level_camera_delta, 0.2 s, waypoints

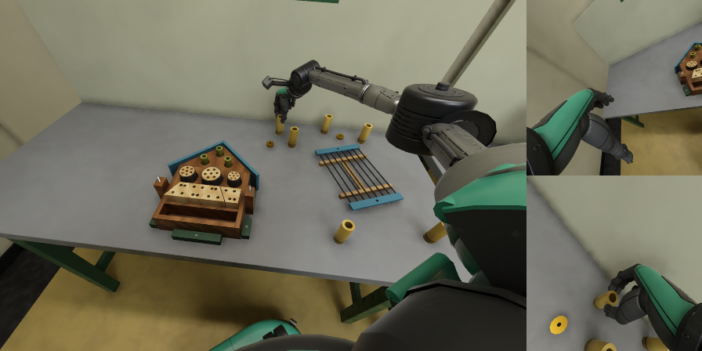R 85 428 686, -1 100 0, -24 0 97, 26, tips 15 26 124, 24 66 125, 7 66 125, -10 40 66, -21 39 60. L -464 108 90, 0 100 0, 32 0 -95, 96, tips 15 12 123, 21 -106 124, 4 -106 125, -13 -107 122, -28 -104 102. Base. Head -28 43. Camera 505, 3 74 67, 100 -4 0

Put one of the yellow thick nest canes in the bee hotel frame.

R500500500500500500485t500507499i500499499m500498499r500500499l500500500 L500500500 B500500500
